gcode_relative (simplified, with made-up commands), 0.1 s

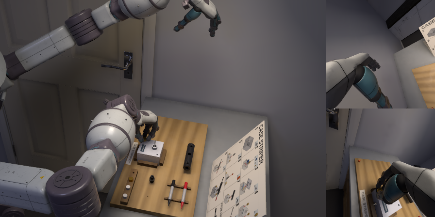R 732 26 94, 2 3 -100, 87 49 3, 7, tips 21 44 153, 34 71 154, 9 72 154. L 939 194 477, -16 34 -93, -99 -4 16, 119, tips 21 14 152, 30 -130 154, 6 -130 154. Base. Camera 548 -1090 1157, 17 76 -63, 98 -17 6

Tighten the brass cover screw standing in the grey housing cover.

T1 G91 G1 X-0.1 Y-0.1 Z0.3 A0.0 B0.0 C-9.5 S0.0
